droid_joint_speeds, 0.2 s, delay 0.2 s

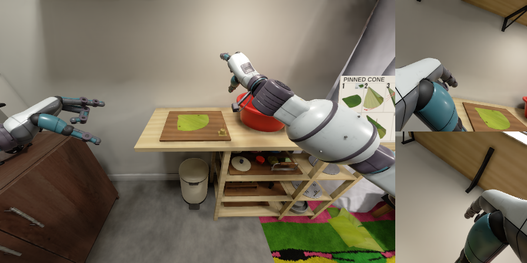R joints 96 49 -50 118 -7 -40 57, 870 -127 280, 92 15 -36, 30 31 90, 85, tips 21 -14 152, 22 129 153, 9 55 93. L joints 38 43 27 135 71 -58 45, 629 321 188, 45 -73 -51, -87 -23 -44, 85, tips 21 14 152, 21 -129 153, 8 -54 93. Torso joints 278. Base. Head 0 36. Camera 266 0 403, 81 0 -58, 0 -100 0

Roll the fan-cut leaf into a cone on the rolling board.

[0.25, -0.15, -0.32, 0.01, 0.54, -0.62, 0.84, 0.28, 0.000, 0.000, 0.000, 0.000, 0.000, 0.000, 0.000, 0.000, 0.000, 0.00, 0.00, 0.00, 0.00, 0.00, 0.00, 0.00, 0.28, 0.000, 0.000, 0.000, 0.000, 0.000, 0.000, 0.000, 0.000, 0.000, 0.001, 0.000, 0.000, 0.00, 0.00, 0.00]
